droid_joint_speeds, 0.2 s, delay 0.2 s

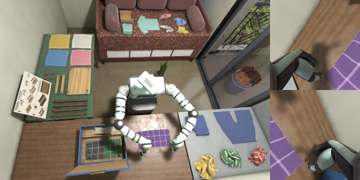R joints 100 36 -88 75 101 -90 81, 604 -82 63, -32 -25 -91, 94 7 -34, 27, tips 13 19 104, 18 59 105, 3 59 105. L joints 94 57 -86 81 105 -78 63, 608 218 64, -37 11 -92, -92 8 38, 27, tips 13 -19 105, 18 -59 105, 4 -59 105. Torso joints 164. Base. Camera 715 -296 1580, -44 13 -89, 10 99 9

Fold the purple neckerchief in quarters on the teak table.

[-0.20, -0.04, 0.39, 0.14, -0.15, -0.30, 0.17, 0.65, 0.000, 0.000, 0.000, 0.000, 0.000, 0.000, 0.000, 0.000, 0.000, -0.07, 0.21, 0.07, 0.21, -0.09, 0.20, 0.01, 0.47, 0.000, 0.044, 0.000, 0.000, -0.048, 0.003, 0.000, -0.043, 0.001, 0.005, 0.000, 0.000, 0.00]
